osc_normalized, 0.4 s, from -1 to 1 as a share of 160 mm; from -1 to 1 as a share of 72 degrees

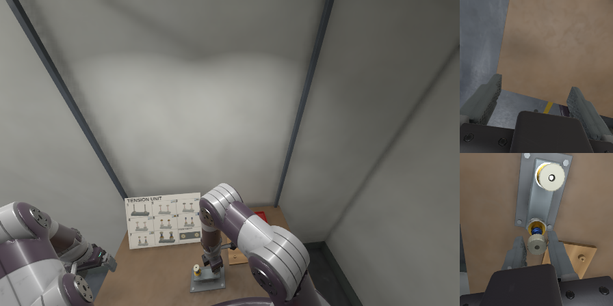R 329 -18 145, -1 0 -100, 97 23 -1, 33. L 380 429 237, 0 0 -100, 0 -100 0, 94. Base. Camera 29 -18 959, 81 -19 -56, -23 -97 0

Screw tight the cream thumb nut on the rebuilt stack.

[-0.001, -0.001, -0.003, 0.005, 0.001, 0.655, 0.31, 0.000, 0.000, 0.000, 0.000, 0.000, 0.000, -1.00, 0.000, 0.000, 0.000]
